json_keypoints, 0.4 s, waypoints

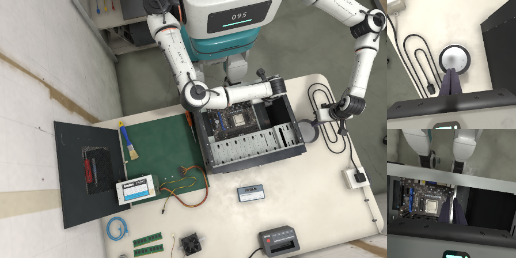R 328 96 802, -16 0 -99, 0 100 0, 10. L 492 345 778, 0 0 -100, -17 -99 0, 1. Base. Camera 609 -259 1802, -22 5 -97, 24 97 -1
{"right": {"points": [346.7, 95.5, 920.4, 328.0, 80.7, 801.9, 327.9, 110.7, 801.9]}, "left": {"points": [491.9, 345.4, 898.3, 490.6, 334.9, 778.3, 494.2, 355.9, 778.3]}, "base": [0.0, 0.0, 0.000]}

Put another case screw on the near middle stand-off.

{"right": {"points": [348.7, 95.3, 922.4, 330.0, 80.2, 803.9, 329.9, 110.3, 803.9]}, "left": {"points": [492.9, 346.1, 934.6, 491.3, 336.2, 814.6, 494.7, 355.9, 814.6]}}
